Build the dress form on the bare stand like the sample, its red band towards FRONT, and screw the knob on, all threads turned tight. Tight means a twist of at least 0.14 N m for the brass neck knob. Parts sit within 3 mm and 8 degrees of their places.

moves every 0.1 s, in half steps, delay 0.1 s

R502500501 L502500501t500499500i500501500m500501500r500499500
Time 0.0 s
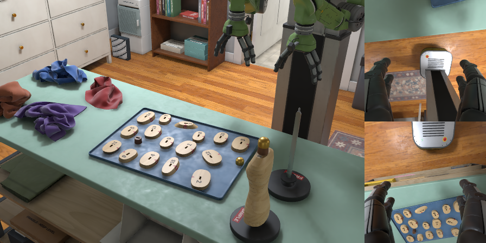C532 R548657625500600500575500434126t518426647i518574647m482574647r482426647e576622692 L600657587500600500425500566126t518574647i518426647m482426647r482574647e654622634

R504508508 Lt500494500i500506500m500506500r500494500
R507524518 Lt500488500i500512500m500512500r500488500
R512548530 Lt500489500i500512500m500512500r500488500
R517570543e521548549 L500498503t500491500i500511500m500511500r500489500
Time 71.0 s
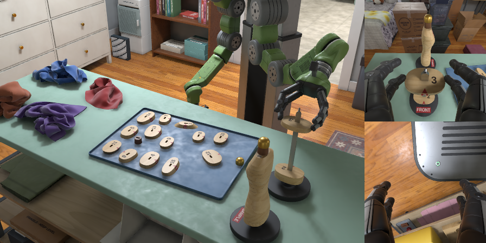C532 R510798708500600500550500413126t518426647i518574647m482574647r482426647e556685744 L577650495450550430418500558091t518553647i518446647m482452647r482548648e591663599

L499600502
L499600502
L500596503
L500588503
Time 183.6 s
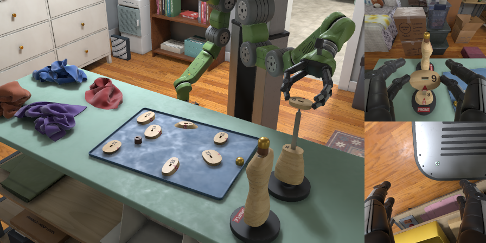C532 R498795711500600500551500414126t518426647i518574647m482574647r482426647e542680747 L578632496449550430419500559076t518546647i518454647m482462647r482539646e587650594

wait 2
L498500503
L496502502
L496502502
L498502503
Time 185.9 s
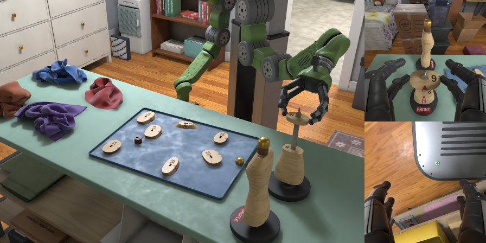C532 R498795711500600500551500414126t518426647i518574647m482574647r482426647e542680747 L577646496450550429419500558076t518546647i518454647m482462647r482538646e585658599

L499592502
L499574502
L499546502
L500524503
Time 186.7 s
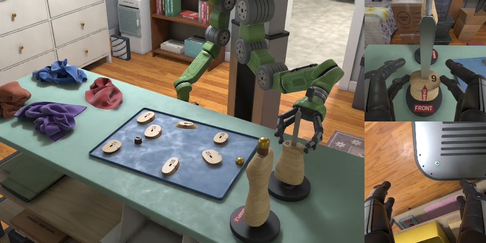C532 R498795711500600500551500414126t518426647i518574647m482574647r482426647e542680747 L577668496450550429419500558076t518546647i518454647m482462647r482538646e582669605

hold
Lm500508499r500492499
Lm500503500r500497500
Lt500501500i500499500m500499500r500501500
Lt500502500i500498500m500499500r500501500
Lt500503500i500497500m500498500r500502500
L499496502t500503500i500497500m500497500r500503500
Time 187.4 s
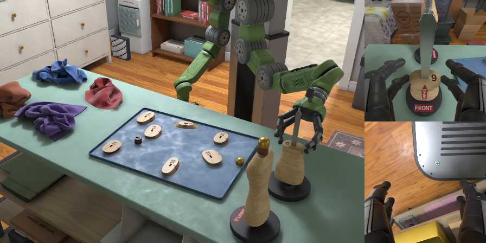C532 R498795711500600500551500414126t518426647i518574647m482574647r482426647e542680747 L577669496450550429419500558078t518547647i518453647m482460647r482540647e582669605

Lr500503500
Lt500499500i500499500m500494500r500506500
Lt500499500i500501500m500494500r500506500
hold
hold
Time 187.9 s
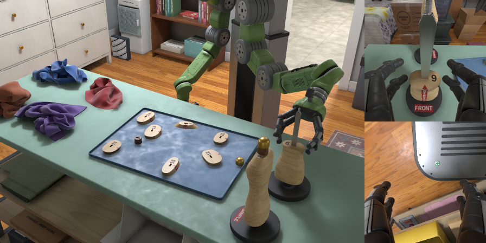C532 R498795711500600500551500414126t518426647i518574647m482574647r482426647e542680747 L577668496450550429419500558081t518548647i518451647m482455647r482545647e582669605

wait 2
L500498503
L504496508
L511492519
L517486531
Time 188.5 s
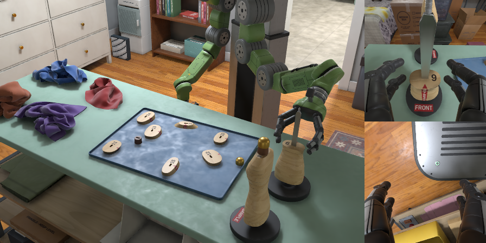C532 R498795711500600500551500414126t518426647i518574647m482574647r482426647e542680747 L578668496450550429419500558081t518548647i518452647m482453647r482547647e582669605

L523476553500506500500
L518472569500512500500
L487486573500526500500
L452504569500538500500
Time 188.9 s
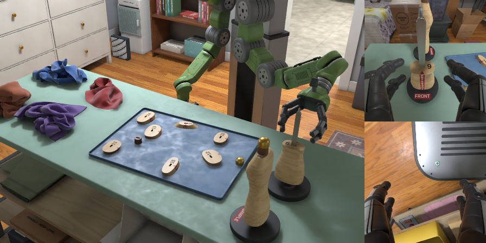C532 R498795711500600500551500414126t518426647i518574647m482574647r482426647e542680747 L582664507447550431421500561080t518548647i518452647m482453647r482547647e583669611

L436516564502544501500
Re500498500 L432522562503544500500e491506508
L434526563500544500500
L436530564500544500500
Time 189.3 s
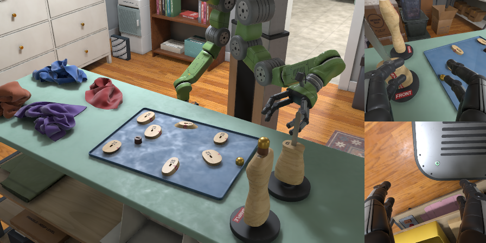C532 R497795711500600500551500414126t518426647i518574647m482574647r482426647e541680747 L570667522430550449441500581080t518548647i518452647m482453647r482547647e581669615

L434532563502544501500
L435534561502544501500
L436538560502544501500
L436540560503542500500
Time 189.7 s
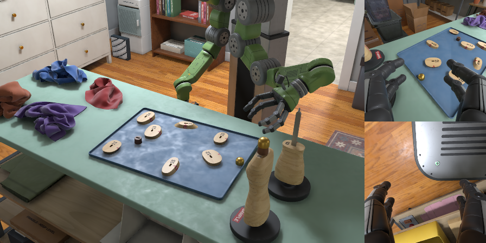C532 R498795711500600500551500414126t518426647i518574647m482574647r482426647e541680747 L555674536417550473470501595080t518548647i518452647m482453647r482547647e578670618

L436542560501542498500
L436542560500542500500
L438544558502540501500
L442546556502538501500
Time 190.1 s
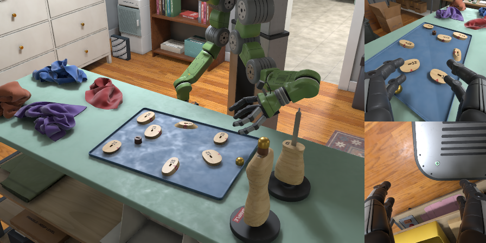C532 R498795711500600500551500414126t518426647i518574647m482574647r482426647e541680747 L542683549414550499500501600080t518548647i518452647m482453647r482547647e574670621

L453542545500532500500
L468536531500522500500
L481526518500512500500e495498504
L491518508e498496503
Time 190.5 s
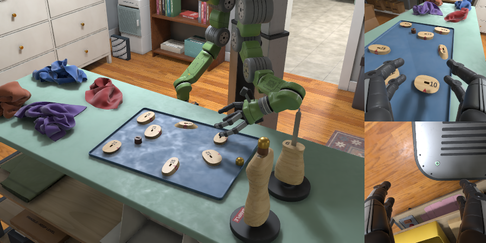C532 R498795711500600500551500414126t518426647i518574647m482574647r482426647e541680747 L532692560416550519523500597080t518548647i518452647m482453647r482547647e571670623

Re502502501 L498510503
hold
hold
hold
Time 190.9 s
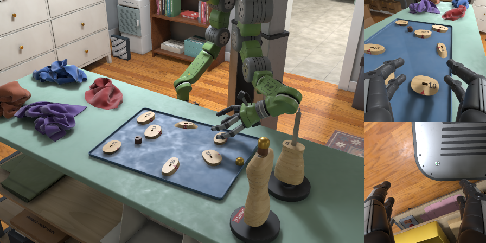C532 R498795711500600500551500414126t518426647i518574647m482574647r482426647e541680747 L531695561416550521524500597080t518548647i518452647m482453647r482547647e570670623

Re494492495 L502512501500502500500e501492498
L502526501e501496498
L499530502e500504500
L499528502e499510502
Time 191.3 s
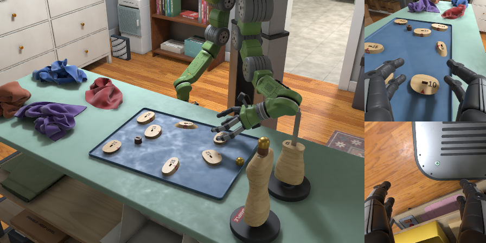C532 R498795711500600500551500414126t518426647i518574647m482574647r482426647e541679746 L531697561416550522525500597080t518548647i518452647m482453647r482547647e570669623

Re502500501 L500520500e500512500
L500514500
L500508500
hold
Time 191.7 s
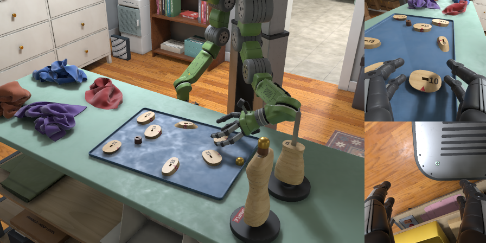C532 R498795711500600500551500414126t518426647i518574647m482574647r482426647e541679746 L531702561416550522525500597080t518548647i518452647m482453647r482547647e570672623

L500502503
hold
hold
L500498500
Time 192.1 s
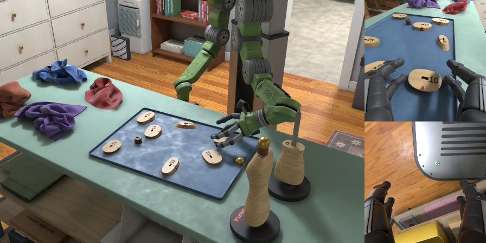C532 R498795711500600500551500414126t518426647i518574647m482574647r482426647e541679746 L531703561416550522525500597080t518548647i518452647m482453647r482547647e570672623

Lm500510500r500490500
Lr500491500
Lm500511500r500489500
Lm500511499r500489499
hold
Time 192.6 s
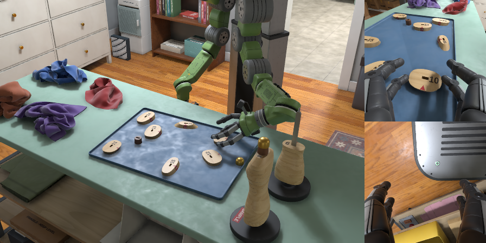C532 R498795711500600500551500414126t518426647i518574647m482574647r482426647e541679746 L531703561416550522525500597080t518548647i518452647m482459647r482541647e570672623

hold
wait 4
L500478500
L500454497500498500500
L506434482500488500500
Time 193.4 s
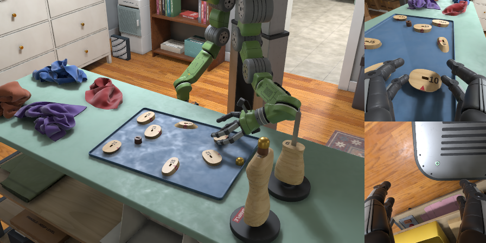C532 R498795711500600500551500414126t518426647i518574647m482574647r482426647e541679746 L531700560416550521525500597080t518548647i518452647m482459647r482541647e570671623

L513418467500478500500
L519412456500470500500
L522414451500466500500
L524416453502464501500
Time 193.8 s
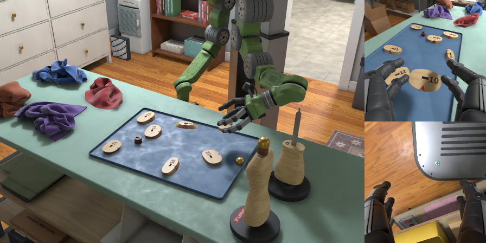C532 R498795711500600500551500414126t518426647i518574647m482574647r482426647e541679746 L534682552414551506507500600080t518548647i518452647m482459647r482540647e571665622

L524414453500464500500
L526418457499464502500
L526422460499462502500
L526426462500462500500
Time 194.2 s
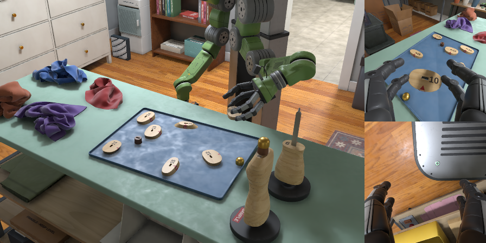C532 R498795711500600500551500414126t518426647i518574647m482574647r482426647e541679746 L540664541415550483480500598080t518548647i518452647m482459647r482540647e573661621

L530428465498462499500
L531434466497462500500
L532436464499462502500
L536438462500462500500
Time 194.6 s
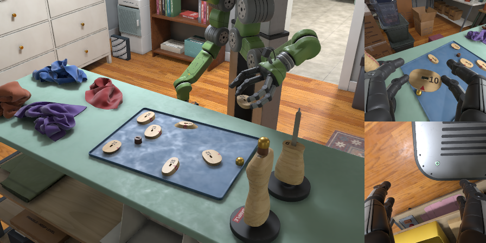C532 R498795711500600500551500414126t518426647i518574647m482574647r482426647e541679746 L547649532424550459452500588080t518548647i518452647m482459647r482540647e574659620

L541444461500462500500
L547450453500462500500
L552454446498464499500
L558460438498464499500
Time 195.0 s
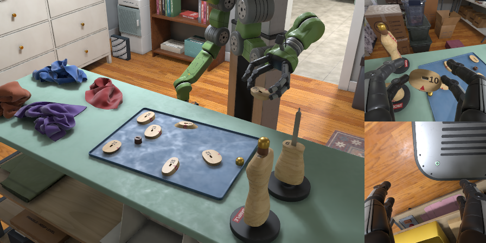C532 R498795711500600500551500414126t518426647i518574647m482574647r482426647e541679746 L557637521438550440430499571080t518548647i518452647m482459647r482540647e576656615

L561466431498464499500
L562474426498466499500
L560482425498468499500
L550492438498474499500
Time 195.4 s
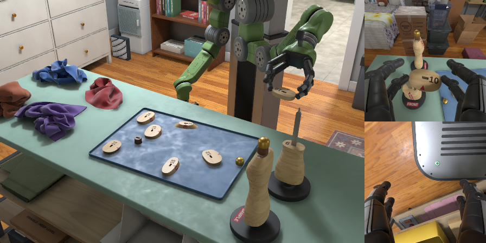C532 R498795711500600500551500414126t518426647i518574647m482574647r482426647e541679746 L570630505455550426414500552080t518548647i518452647m482459647r482540647e579651607

L535502454498480499500
L521510473498488499500
L507514490498494499500
L501512498
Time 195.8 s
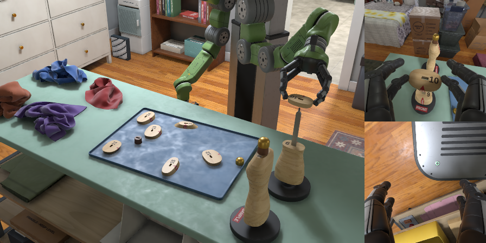C532 R498795711500600500551500414126t518426647i518574647m482574647r482426647e541679746 L578631496464550421409500541080t518548647i518452647m482459647r482540647e581649601

hold
hold
L499502502
L499504502
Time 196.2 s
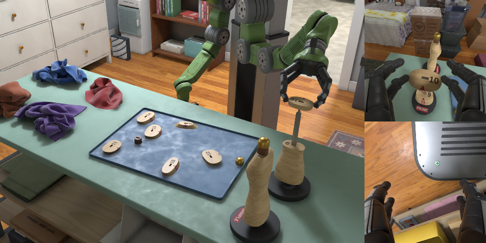C532 R498795711500600500551500414126t518426647i518574647m482574647r482426647e541679746 L578632496465550421408500540080t518548647i518452647m482459647r482540647e581650601

Re500498500 L499506502e501514496
L498508503e501514496
Re500498500 Le502510497
L499500502
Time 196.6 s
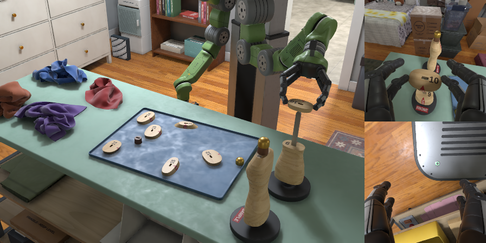C532 R498795711500600500551500414126t518426647i518574647m482574647r482426647e541679746 L578634496465550421408500540080t518548647i518452647m482459647r482540647e581652601

hold
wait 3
L499504504
L499508504
L499512502
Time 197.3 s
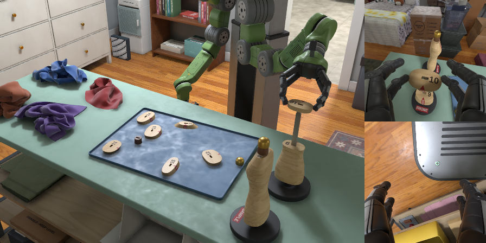C532 R498795711500600500551500414126t518426647i518574647m482574647r482426647e541679746 L578635496465550421408500540080t518548647i518452647m482459647r482540647e581653601

L499514502
L499516502
L500516503
L500522503
